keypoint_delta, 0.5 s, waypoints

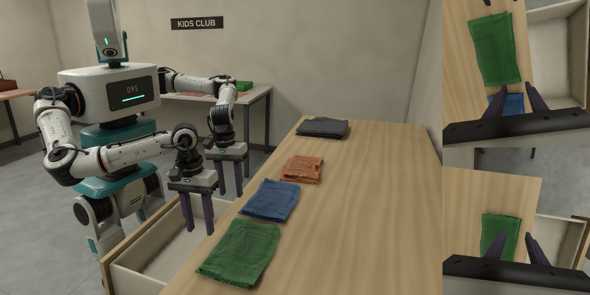R -72 504 701, 9 99 -5, -90 10 42, 50. L 17 504 894, 9 99 -5, -90 11 43, 50. Base. Camera 1436, -1 36 93, 100 3 0

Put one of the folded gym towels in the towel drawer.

R529553495490504504489497504 L526553484486498499486505499 B500500500
